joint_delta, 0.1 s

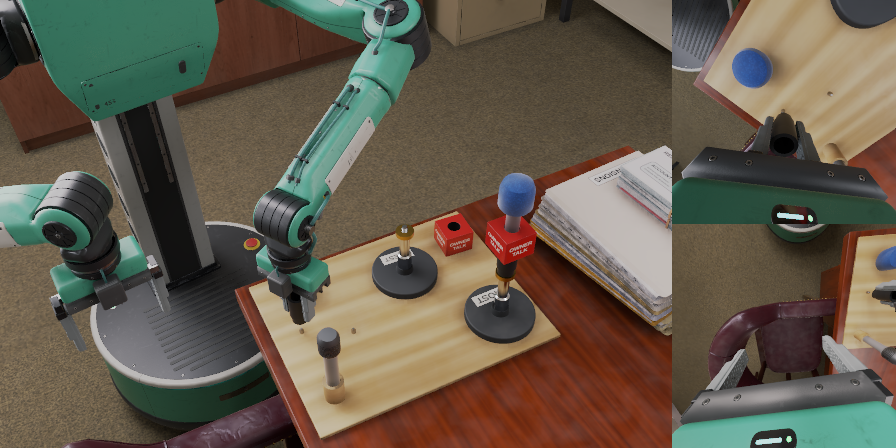R joints 83 39 -73 89 -96 103 -131, 651 -226 248, 0 0 -100, 0 100 0, 110. L joints 90 17 -109 82 92 -72 0, 631 42 74, 0 0 -100, 91 42 0, 31. Torso joints 610. Camera 1372 -248 1036, -64 32 -70, 50 86 -6

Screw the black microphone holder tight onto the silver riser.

R497500500500498499500500 L526528506529515485565469 T502
